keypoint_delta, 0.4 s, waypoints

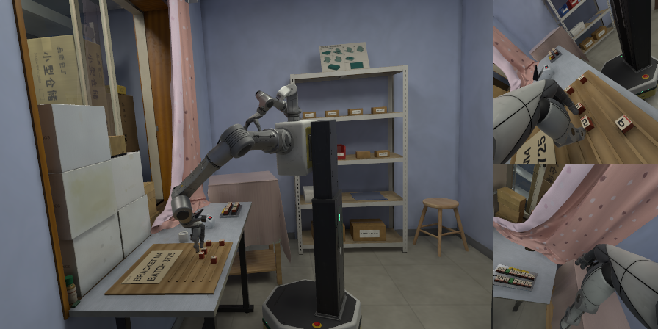R 33 114 2152, 0 100 0, -91 0 42, 104, tips 9 -10 133, 25 112 135, 7 113 135, -11 113 131. L -241 538 1336, 0 100 0, -20 0 -98, 16, tips 15 -28 134, 16 -74 136, 7 -47 80, -11 -43 72. Base. Camera 598, -1 14 99, 100 7 0

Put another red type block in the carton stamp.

R500500500500500500500500500t500500500 L501499502501501505499501496t501500500i500500500m500500500r500500500 B500500500
